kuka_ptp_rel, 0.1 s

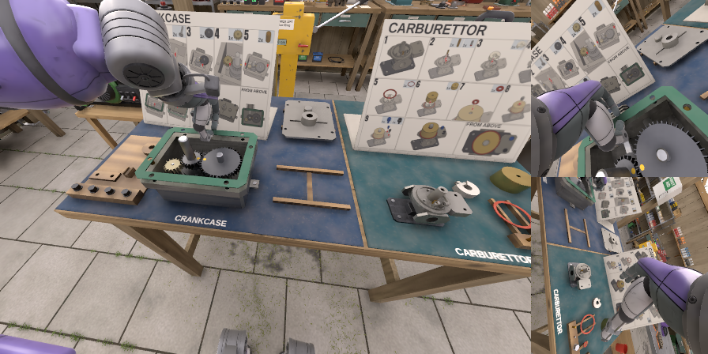R joints 80 137 -31 129 -47 46 137, 348 -386 242, 27 -32 -91, 76 65 0, 96, tips 15 -12 123, 21 106 124, 4 106 125, -13 107 122. L joints 143 56 -106 123 66 -73 71, 516 182 87, -2 3 -100, -100 0 2, 3, tips 18 -33 106, 18 -59 107, 6 -43 69, -10 -37 62. Torso joints 341. Base. Camera 186 10 352, 63 8 -77, 13 -99 0

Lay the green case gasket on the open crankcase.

L: PTP_REL {A1 -0.44, A2 0.06, A3 -0.15, A4 0.13, A5 -0.57, A6 0.21, A7 0.26}
L: GRIP(1.3)
